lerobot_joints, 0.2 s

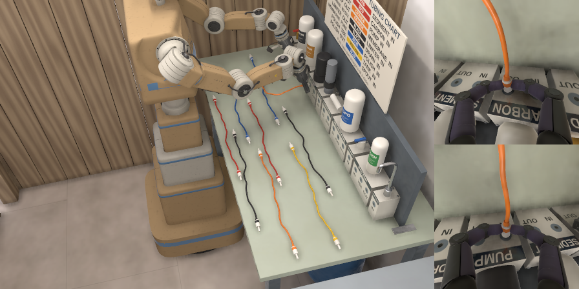R joints 45 -10 -12 52 -25 -74 -47, 570 -79 63, 34 19 -92, 0 98 21, 9, tips 0 -14 129, 0 12 130. L joints 44 -10 -12 54 -24 -73 -48, 574 83 63, 36 -19 -91, 1 98 -21, 8, tips 0 14 129, 0 -11 130. Torso joints 600. Base. Camera -23 -1537 1428, 8 66 -74, 98 -20 -7
{"right_j1.pos": 45.4, "right_j2.pos": -10.2, "right_j3.pos": -11.6, "right_j4.pos": 52.3, "right_j5.pos": -25.2, "right_j6.pos": -74.4, "right_j7.pos": -46.5, "right_grip.pos": 7, "right_thumb_x.pos": 0.0, "right_thumb_y.pos": -13.6, "right_thumb_z.pos": 128.7, "right_index_x.pos": 0.0, "right_index_y.pos": 11.8, "right_index_z.pos": 129.7, "left_j1.pos": 44.4, "left_j2.pos": -9.6, "left_j3.pos": -11.8, "left_j4.pos": 53.7, "left_j5.pos": -23.9, "left_j6.pos": -73.4, "left_j7.pos": -48.4, "left_grip.pos": 6, "left_thumb_x.pos": 0.0, "left_thumb_y.pos": 13.7, "left_thumb_z.pos": 129.3, "left_index_x.pos": 0.0, "left_index_y.pos": -11.0, "left_index_z.pos": 129.8, "t1.pos": 599.8, "forward.pos": 0.0, "left.pos": 0.0, "turn_left.pos": 0.0}

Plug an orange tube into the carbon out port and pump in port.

{"right_j1.pos": 48.2, "right_j2.pos": -10.3, "right_j3.pos": -11.7, "right_j4.pos": 47.3, "right_j5.pos": -23.9, "right_j6.pos": -71.8, "right_j7.pos": -47.6, "right_grip.pos": 0, "right_thumb_x.pos": 0.0, "right_thumb_y.pos": -2.6, "right_thumb_z.pos": 122.2, "right_index_x.pos": 0.0, "right_index_y.pos": -5.2, "right_index_z.pos": 119.2, "left_j1.pos": 47.2, "left_j2.pos": -9.8, "left_j3.pos": -11.9, "left_j4.pos": 48.7, "left_j5.pos": -22.8, "left_j6.pos": -70.8, "left_j7.pos": -49.4, "left_grip.pos": 0, "left_thumb_x.pos": 0.0, "left_thumb_y.pos": 0.7, "left_thumb_z.pos": 122.0, "left_index_x.pos": 0.0, "left_index_y.pos": 10.1, "left_index_z.pos": 115.0, "t1.pos": 599.8, "forward.pos": -0.1, "left.pos": 0.0, "turn_left.pos": 0.0}
